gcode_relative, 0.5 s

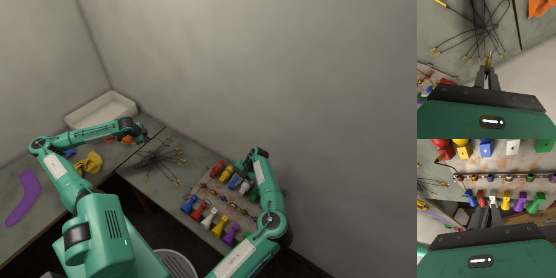R 637 -32 197, -49 21 -85, 14 -94 -31, 22. L 482 504 235, 41 6 -91, 50 82 28, 10. Base. Camera 154 -285 1145, 48 44 -76, 69 -73 1

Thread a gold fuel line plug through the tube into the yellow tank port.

T2 G91 G1 X40.9 Y32.4 Z134.1 A30.5 B0.5 C-41.8 S0.0
